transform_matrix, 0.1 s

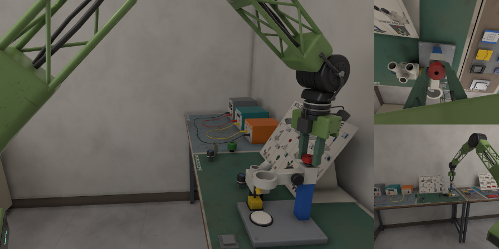R 912 -192 200, 0 0 -100, -16 -99 0, 34. Base. Camera 307 -531 498, 51 81 -29, 84 -53 -2
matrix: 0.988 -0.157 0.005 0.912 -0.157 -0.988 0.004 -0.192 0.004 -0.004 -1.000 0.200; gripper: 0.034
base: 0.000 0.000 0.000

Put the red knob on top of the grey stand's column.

matrix: 0.980 -0.200 0.005 0.911 -0.200 -0.980 0.004 -0.192 0.004 -0.004 -1.000 0.199; gripper: 0.022
